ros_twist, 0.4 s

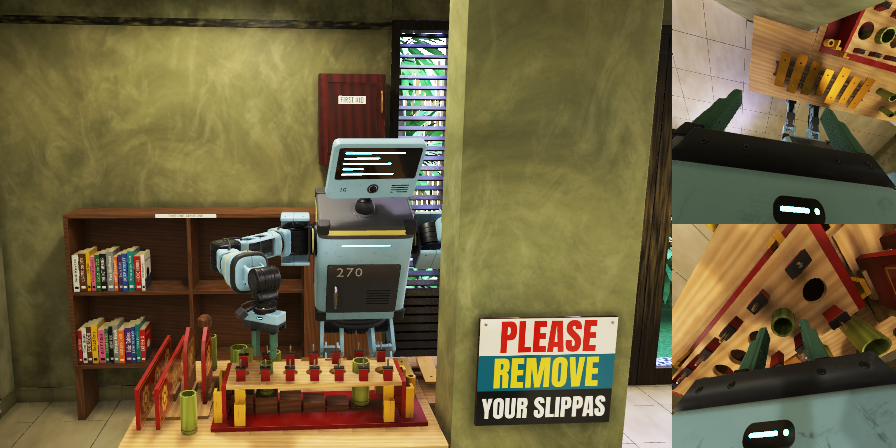R 601 -332 920, 0 -1 -100, -50 -86 0, 43. L 430 266 1233, 0 0 -100, 0 -100 0, 110. Base. Camera 2142 -248 1538, -98 7 -17, 7 100 1

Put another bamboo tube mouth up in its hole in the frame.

right_twist: {linear: {x: 0.074, y: -0.167, z: 0.057}, angular: {x: -0.17, y: -0.31, z: 0.00}}
right_gripper: {position: 0.065}
left_twist: {linear: {x: 0.000, y: 0.000, z: 0.000}, angular: {x: 0.00, y: 0.00, z: 0.00}}
left_gripper: {position: 0.110}
cmd_vel: {linear: {x: 0.000, y: 0.000}, angular: {z: 0.000}}
